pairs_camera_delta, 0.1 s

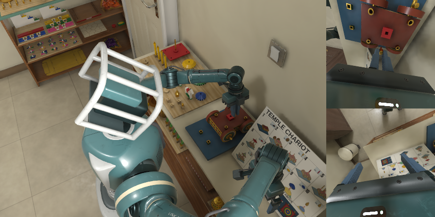R 303 260 921, 9 65 76, -29 -71 64, 110. L 330 20 1359, 14 76 63, 90 -36 24, 10. Base. Camera 1238, -9 -65 -76

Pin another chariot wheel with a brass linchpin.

R: position x=+0 y=+0 z=+0 rotation rx=+0.1 ry=+0.0 rz=+0.0 | L: position x=+52 y=+6 z=-5 rotation rx=+2.3 ry=+0.1 rz=-1.0 grip=-10 | base forward=+0 left=+0 turn_left=+0.0
